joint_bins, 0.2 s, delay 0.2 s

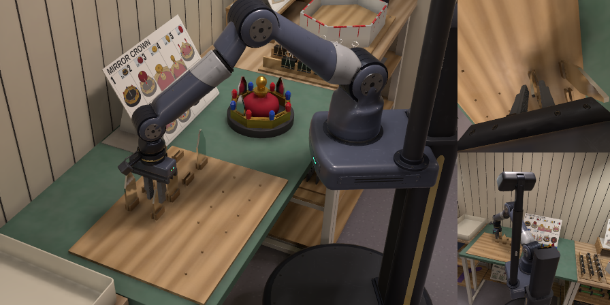R joints -19 62 62 0 56 -42, 598 184 75, -1 -1 -100, 87 -49 0, 24. Torso joints 578. Base. Camera 455 1448 1119, -3 -81 -59, -100 4 -1

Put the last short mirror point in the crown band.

128 128 128 128 128 128 0 128 128 128 128
